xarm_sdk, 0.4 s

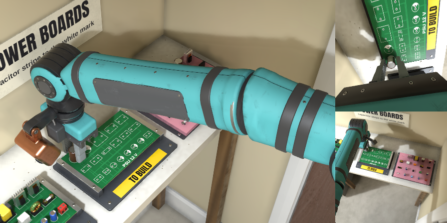R 775 209 34, 0 0 -100, -99 -14 0, 28. Camera 173 539 873, 48 -48 -73, -68 -73 3
arm.set_servo_cartesian([774.8, 208.8, 34.1, 179.9, 0.0, -82.1])
arm.set_gripper_position(220)

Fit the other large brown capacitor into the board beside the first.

arm.set_servo_cartesian([776.7, 201.2, 55.1, 179.9, 0.0, -82.1])
